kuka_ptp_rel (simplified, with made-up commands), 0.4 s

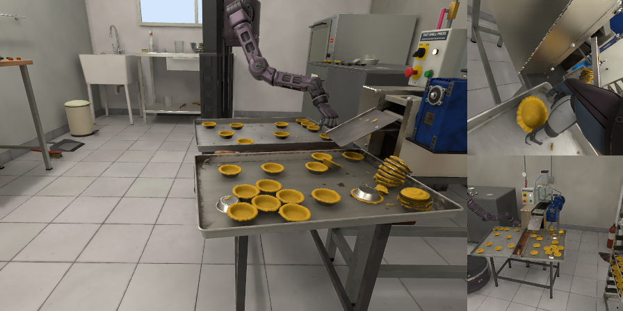R joints 26 22 -10 58 -1 -54 44, 559 -350 48, 0 0 -100, 79 -61 0, 51, tips 12 -4 104, 13 82 105, 5 36 62, -8 34 55, -18 32 50. Torso joints 607. Base. Camera 561 -1525 359, -32 87 -37, 94 35 2

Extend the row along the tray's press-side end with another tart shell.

PTP_REL {A1 1.91, A2 -1.42, A3 -0.49, A4 -7.89, A5 -1.50, A6 5.88, A7 0.78}
GRIP(54.2)
SET_thumb({thumb_x 0.0, thumb_y -2.3, thumb_z 0.1})
SET_index({index_x 0.0, index_y 2.2, index_z 0.1})
